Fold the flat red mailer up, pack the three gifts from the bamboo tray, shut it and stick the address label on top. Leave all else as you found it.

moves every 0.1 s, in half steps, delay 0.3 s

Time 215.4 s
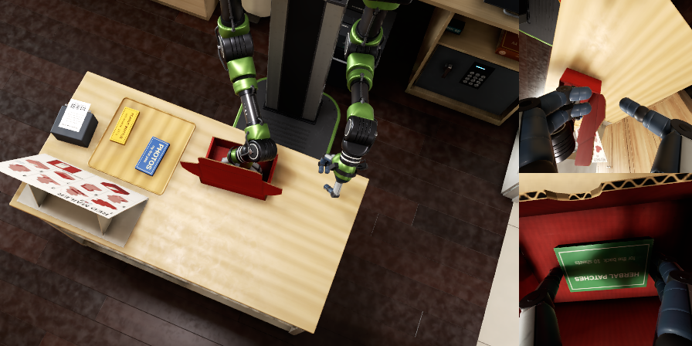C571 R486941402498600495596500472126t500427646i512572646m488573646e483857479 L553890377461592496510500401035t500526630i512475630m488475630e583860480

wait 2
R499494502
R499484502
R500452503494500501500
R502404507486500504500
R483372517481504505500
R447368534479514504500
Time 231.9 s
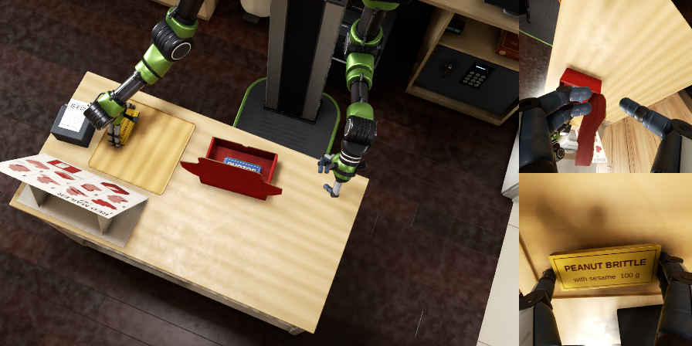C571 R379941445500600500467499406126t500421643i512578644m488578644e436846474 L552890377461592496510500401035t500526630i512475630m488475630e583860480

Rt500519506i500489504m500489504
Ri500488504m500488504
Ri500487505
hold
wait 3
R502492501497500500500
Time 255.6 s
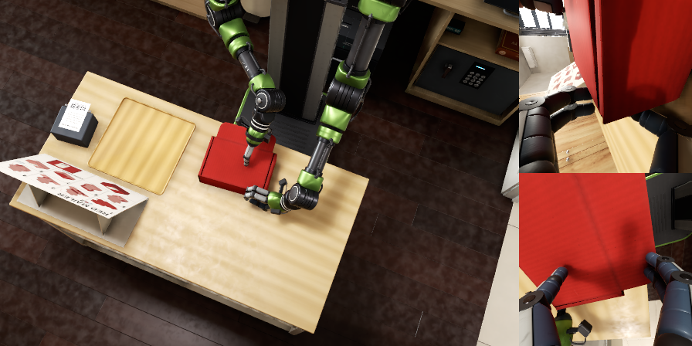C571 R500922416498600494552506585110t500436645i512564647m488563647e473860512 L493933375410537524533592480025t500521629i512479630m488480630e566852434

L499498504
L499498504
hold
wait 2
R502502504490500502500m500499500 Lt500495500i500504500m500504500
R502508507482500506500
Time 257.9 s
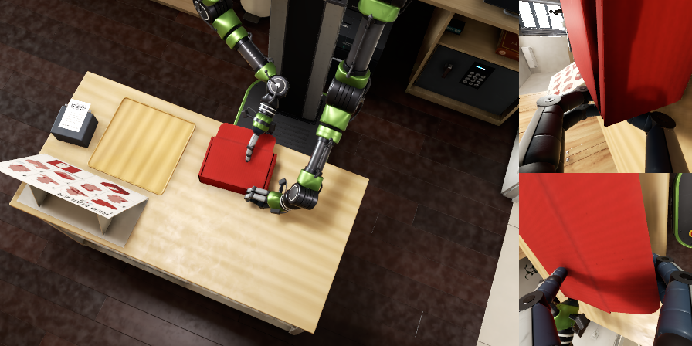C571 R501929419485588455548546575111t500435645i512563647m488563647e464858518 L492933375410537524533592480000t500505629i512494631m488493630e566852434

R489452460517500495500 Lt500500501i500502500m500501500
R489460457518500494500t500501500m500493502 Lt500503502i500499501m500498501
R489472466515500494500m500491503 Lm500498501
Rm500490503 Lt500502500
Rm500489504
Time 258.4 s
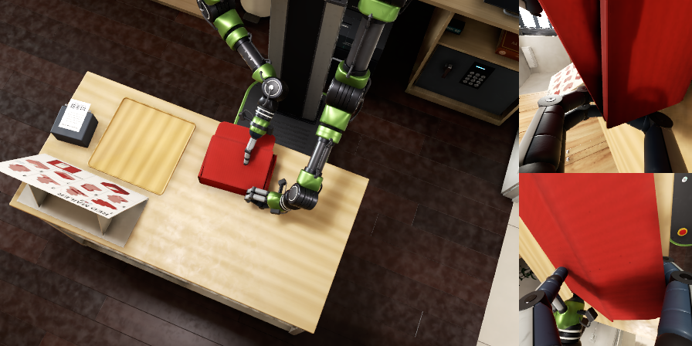C571 R499922415488592462549538578113t500436646i512563647m488568645e467859518 L492933375410537523533592480000t500501626i512496629m488496629e566852434

Lt500501500
Rt500502500m500490503 Lt500499500m500501500
Rm500491503 Lt500499500
Rt500503501
hold
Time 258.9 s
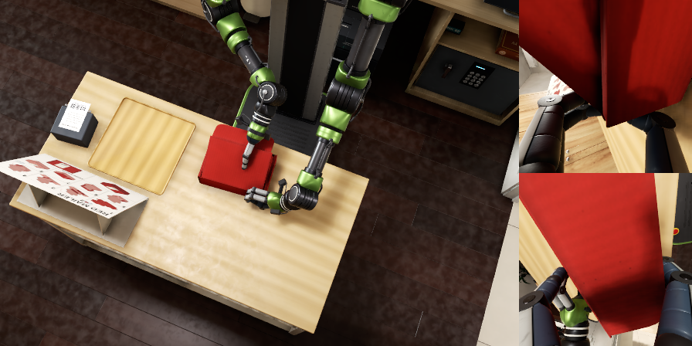C571 R498917410491595469550531581112t500435645i512563647m488565646e470859516 L492933374410537523533592480000t500505628i512496630m488494630e566852434

Lt500499500i500501500
Rt500504501
R497504495503500500500
R495502478508500499500 L507502504
R492502460513500497500t500504501 L509502502500498500500
R489506447514500496500m500494502 L509502502i500500499
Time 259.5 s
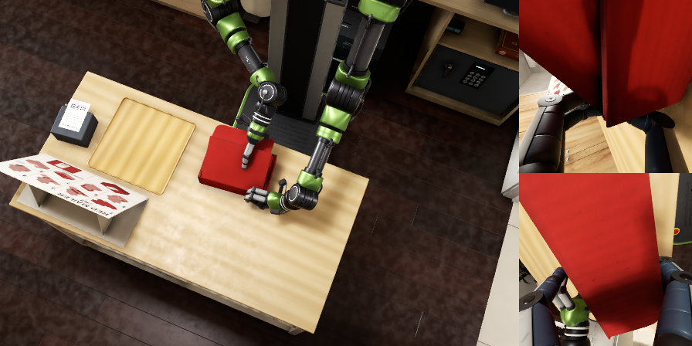C571 R498917410491595469550532581111t500435645i512563647m488562647e470859516 L492933374410537523533592480000t500504628i512496630m488494630e566852434

R488508449514500496500
Rt500505501
R498496490503500500500t500504501m500496501
R508470528493500502500m500498500
R517446555487500503500t500501501 Li500502499
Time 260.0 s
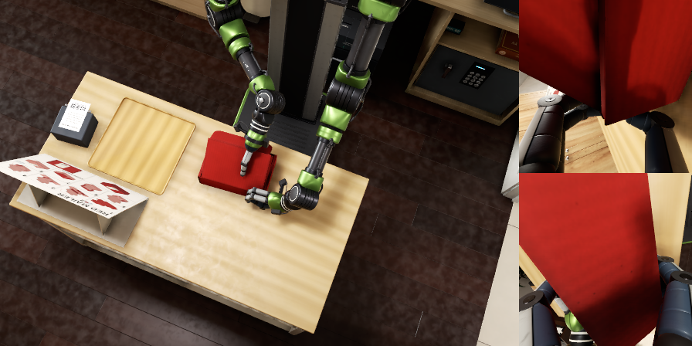C571 R497918404492596473549527583109t500436645i512563647m488561647e474860510 L493933374410537523533592480000t500504628i512495631m488494630e566852434

R520432573m500499500
R520428570497502500500m500501500
R514426550517502495500t500499500m500502500 L502498501
R508426522530500491500t500499499m500504499
R498434493536500491500t500499499
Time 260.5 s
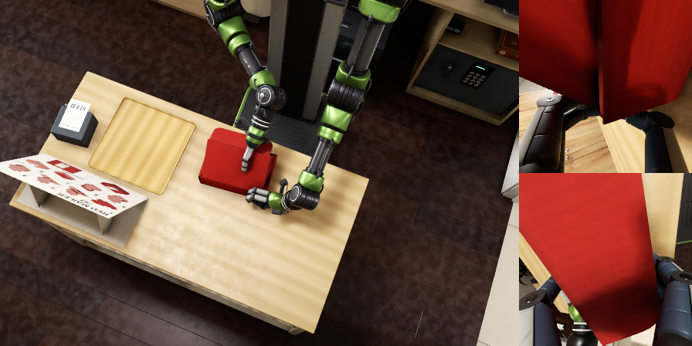C571 R498912407492595471549529582105t500438646i512563647m488558648e471860514 L493933374410537523533592480000t500504628i512495630m488494630e567852434

R493444471534500489500t500498499m500503499
R489454460530500491500
R489462460526500493500
R492474472519500495500
hold
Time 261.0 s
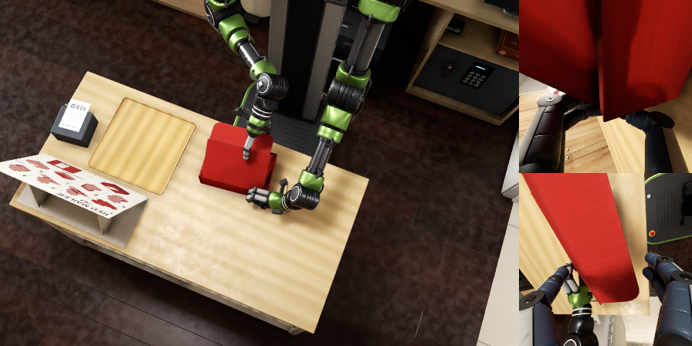C571 R499900412495599484550516585108t500437646i512563647m488562647e473860511 L493933374410537523533592480000t500504628i512495630m488494630e567852434

hold
Rm500498500
hold
hold
Rm500498500
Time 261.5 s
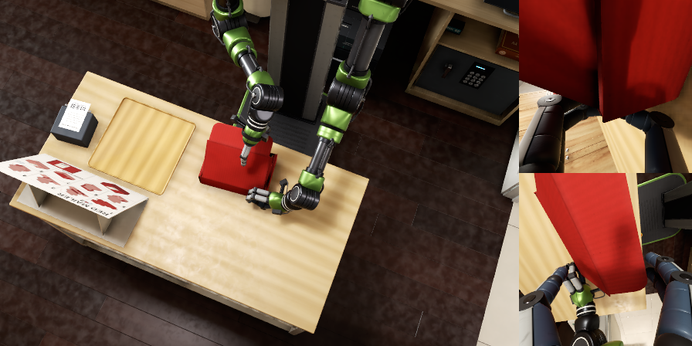C571 R498894407500600499551502586111t500436645i512563647m488564646e478860501 L494933374410537523533592480000t500504628i512495630m488494630e567853434

Rm500497501
hold
R499500502 L500500500
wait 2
Rm500497501
hold
L500498503
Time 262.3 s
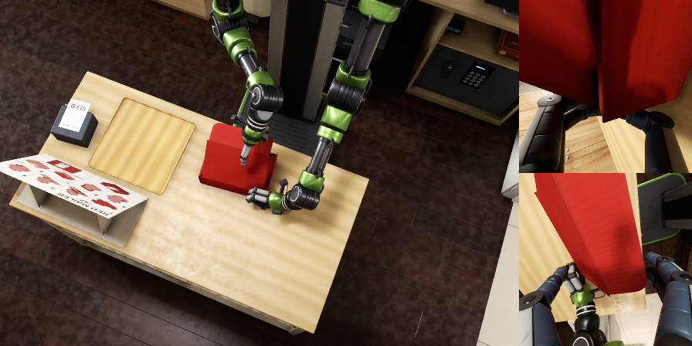C571 R498894406500600499551501586110t500436645i512563647m488564646e478860501 L493933374410537523533592480000t500504628i512495630m488494630e567852434

hold
hold
Rm500496500
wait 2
Rm500497501
Rm500498501
hold
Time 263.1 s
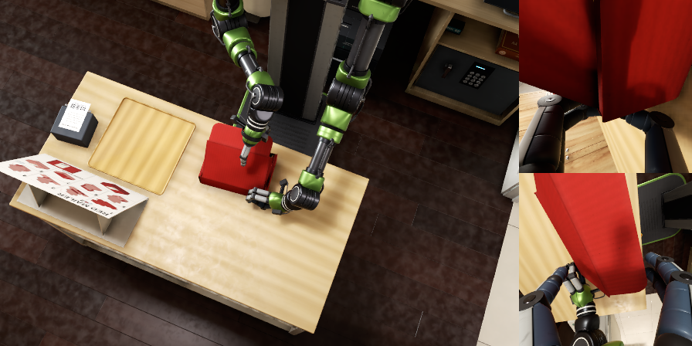C571 R498894406500600499551501586110t500436645i512563647m488562646e478860501 L493933374410537523533592480000t500504628i512495630m488494630e567852434

hold
hold
hold
hold
hold
Rm500499501
hold
hold
hold
Rm500499500
hold
hold
hold
Rm500499499
hold
hold
hold
hold
hold
hold
Rm500500501
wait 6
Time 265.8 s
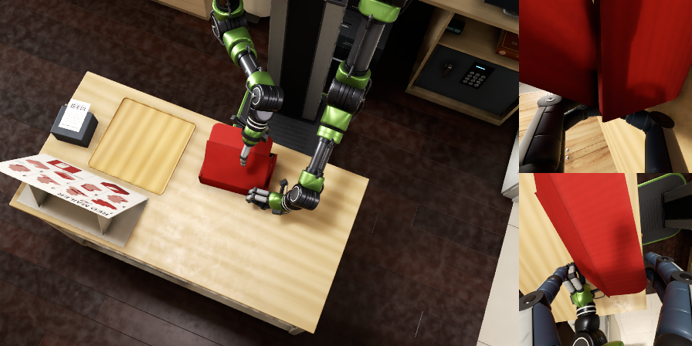C571 R498894406500600499551501586110t500436645i512563647m488563647e478860501 L493933374410537523533592480000t500504628i512495630m488494630e567852434

R505502517496498502500
R509504530493498502500
R511502540493498502500
R511492537
R507478523
R502468507501500498500
R498472499
R500480497503500500500
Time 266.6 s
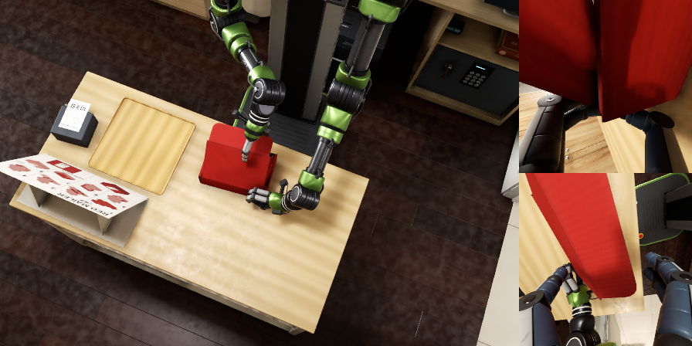C571 R499895410499600496550504586110t500436645i512563647m488563647e476860506 L493933374410537523533592480000t500504628i512495630m488494630e567852434

hold
hold
R500498503
hold
hold
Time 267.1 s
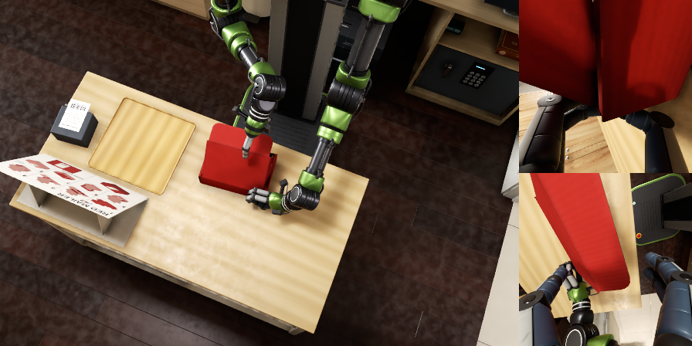C571 R499890411499600496550504586110t500436645i512563647m488563647e476860505 L493933374410537523533592480000t500504628i512495630m488494630e567852434

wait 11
R495492483 L502498504
R489486466501500498500 L505498507500498500500
R486492450511500496500
R485506446522500495500
R483516445530500491500
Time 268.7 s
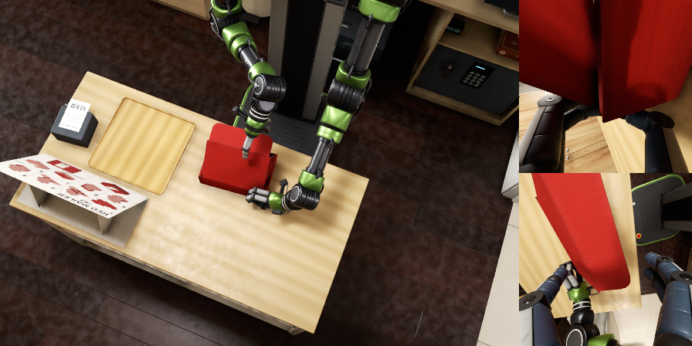C571 R499890411499600497550503586110t500436645i512563647m488563647e476860504 L493933374410537523533592480000t500504628i512495630m488494630e567852434

R485522449533500491500
R492534475525500492500
R501546506
R508558532
R511562543
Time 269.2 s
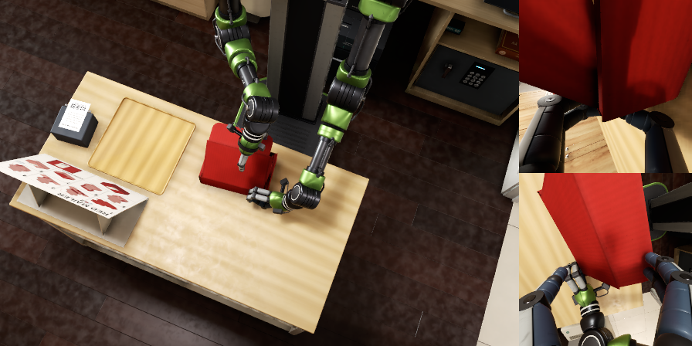C571 R496892400504599513550487586110t500436645i512563647m488563647e481859490 L494933375410537522534592481000t500504628i512495630m488494630e567853435

R509546536 L500498503
R505528522m500500499
hold
hold
hold
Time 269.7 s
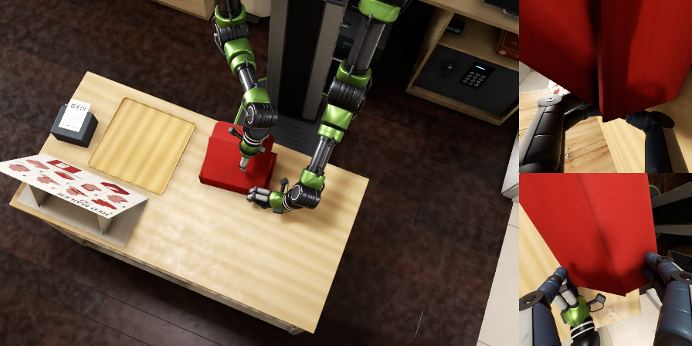C571 R497902405505598517550483585110t500436645i512563647m488563647e480859492 L494933375410537522533592481000t500504628i512495630m488494630e567853435

hold
Rm500500501
hold
hold
hold
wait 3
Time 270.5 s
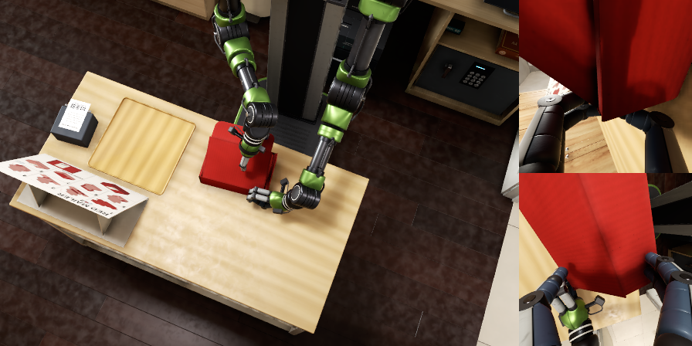C571 R497903406505598517550483585110t500436645i512563647m488563647e480860493 L494933375410537522533592481000t500504628i512495630m488494630e567853435

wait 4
R505526517500498500500 L502498504500498500500
R509550530499498502500m500499500 L505498507
R511560537492496504500
R509550533483498505500
R507538526475498505500
R505534522471500507500
R505540522464500509500
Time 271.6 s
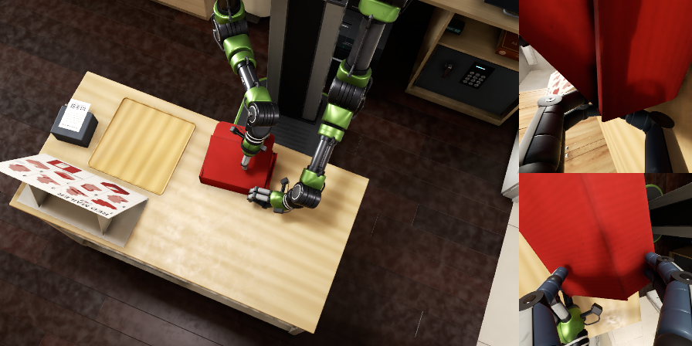C571 R499909409504599515549485586110t500436645i512563647m488563647e479860497 L495933375410537521534592481000t500504628i512495630m488494630e568853436

R505548525460500511500
R509556533457500511500
R511560540457500511500
R510556539456500510500
R508548532454500512500
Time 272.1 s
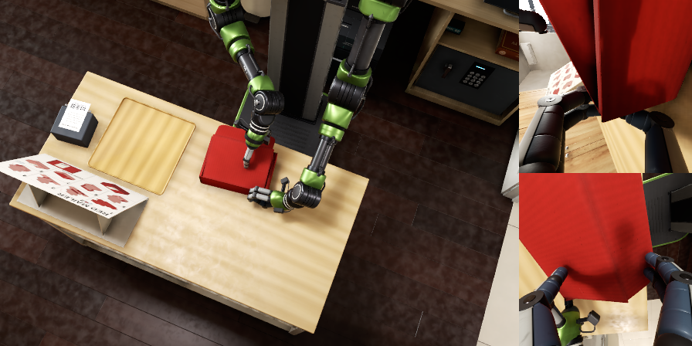C571 R499917413498600494549506587110t500436645i512563647m488563647e474860509 L495933375410537521534592481000t500504628i512495630m488494630e568854436

R507538529453498513500
R507532526453498513500t500502501
R507528523454498512500t500503501
R506524518461500510500
R504512508482500503500t500504501
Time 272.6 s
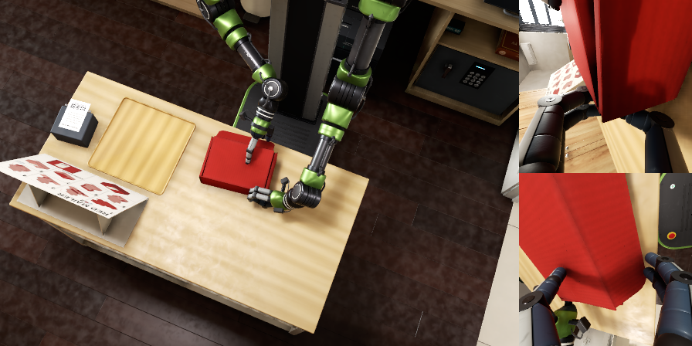C571 R501927419489593465547536581112t500434645i512563647m488563647e466858519 L495933375410537521534592481000t500504628i512495630m488494630e568853436

R500498497501500498500
R497488487518500494500t500505501
R495482483525500492500t500505501
R494474479521500494500
R493464477514500496500
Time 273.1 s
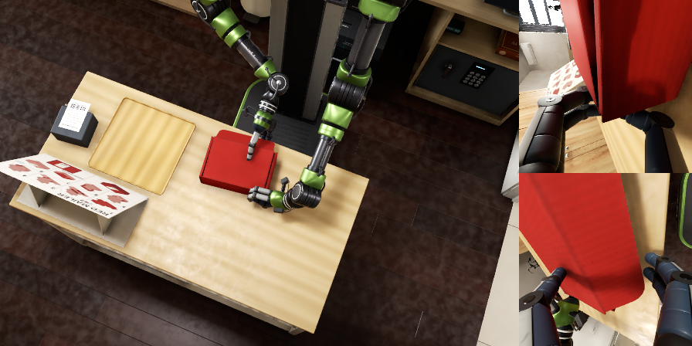C571 R501930420486585450545551574111t500435645i512563647m488563647e462858519 L495933375410537521534592481000t500504628i512495630m488494630e568853436

R493456471510500498500m500499500
R492452468513500497500m500497501
R490454461517500495500m500496501
R490458461519500495500t500499500m500495501
R492470468514500496500t500498500m500494502
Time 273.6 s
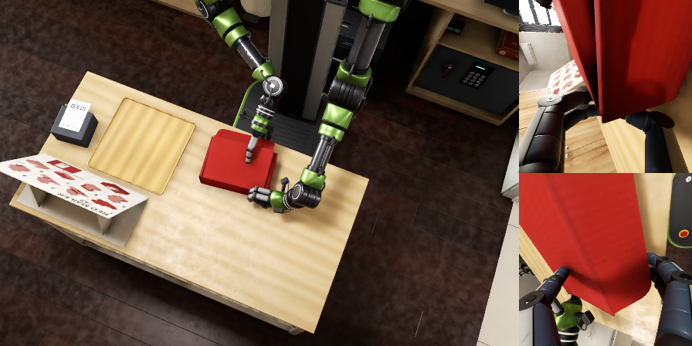C571 R500924416489591460546540579110t500438646i512563647m488566646e465858520 L495933375410537521534592481000t500504628i512495630m488494630e568853436

Rm500493502
Rm500493502
Rm500493502
Rm500493502
Rm500492502
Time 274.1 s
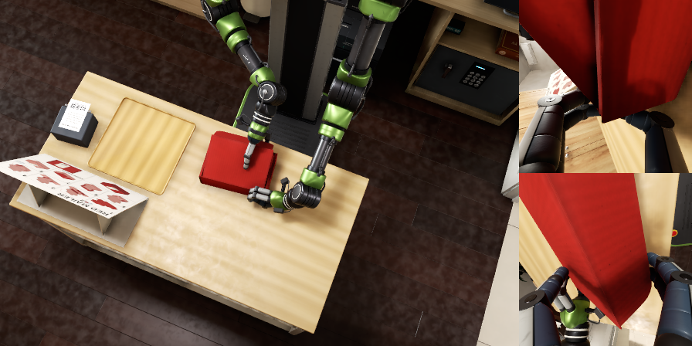C571 R499918410492595469547531583111t500437646i512563647m488566646e469859517 L495933375410537521534592481000t500504628i512495630m488494630e568853436

hold
hold
Rm500493501
hold
hold
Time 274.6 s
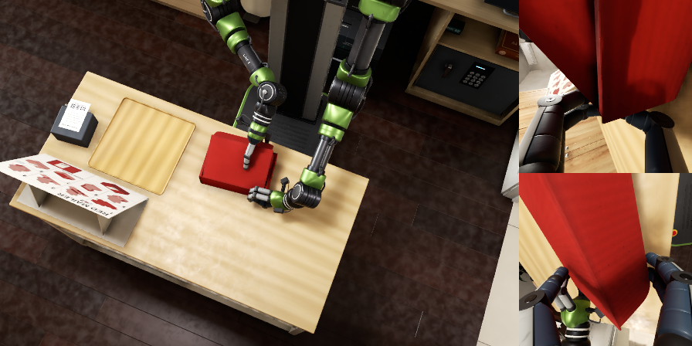C571 R499918410492595469547531583110t500437646i512563647m488563647e470859516 L495933375410537521534592481000t500504628i512495630m488494630e568853436

hold
hold
Rm500496501
hold
Rm500497501
hold
